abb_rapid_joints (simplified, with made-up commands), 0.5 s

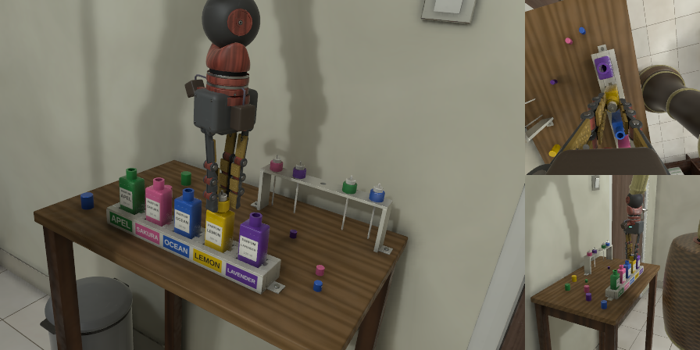R joints 20 24 40 94 1 22 64, 512 -172 129, 0 1 -100, -100 -9 0, 25. Torso joints 400. Base. Camera 110 -671 433, 65 66 -38, 73 -68 9
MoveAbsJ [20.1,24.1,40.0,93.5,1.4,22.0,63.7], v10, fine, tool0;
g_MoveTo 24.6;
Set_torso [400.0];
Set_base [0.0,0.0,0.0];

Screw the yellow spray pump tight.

MoveAbsJ [19.9,24.0,40.2,93.7,0.7,21.6,127.2], v10, fine, tool0;
g_MoveTo 14.8;
